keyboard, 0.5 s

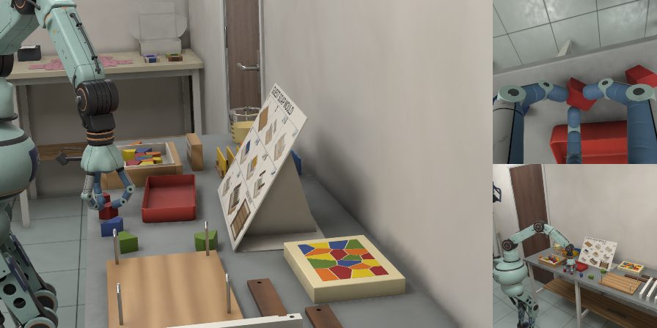R -334 560 1735, 0 100 0, 53 0 85, 24, tips 0 -18 132, 18 9 133, -19 10 133. Base. Camera 586, -1 26 97, 100 3 0

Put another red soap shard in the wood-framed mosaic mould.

> r10 x15
